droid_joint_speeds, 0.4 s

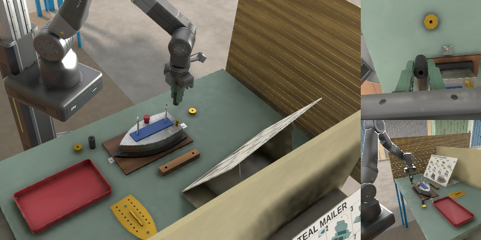R joints -17 36 90 0 54 -48, 533 72 91, 0 0 -100, 91 -42 0, 21. Torso joints 460. Base. Camera 1009 -903 1036, -30 65 -70, 87 48 7

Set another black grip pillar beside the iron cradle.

[-0.06, 0.22, 0.09, 0.00, -0.31, 0.06, 1.00, 0.000, 0.000, 0.000, 0.000]
